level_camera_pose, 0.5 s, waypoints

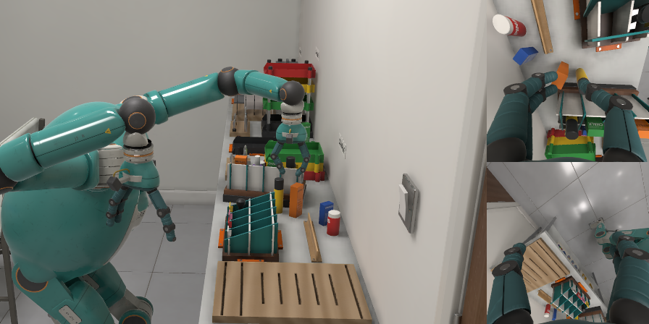R -200 539 1133, 0 100 0, -87 0 50, 126, tips 0 -75 145, 12 74 146, -12 74 146. L 155 617 1705, 3 100 -4, -98 3 20, 31, tips 0 25 145, 12 -23 147, -12 -24 147. Base. Camera 754, 1 33 94, 100 -2 0
R450635533500600500413500550126t500500500i500500500m500500500 L539654676503600496402503520031t500500500i500500500m500500500 B500500500

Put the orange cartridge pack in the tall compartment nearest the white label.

L544655679502600498415503553032m500501500
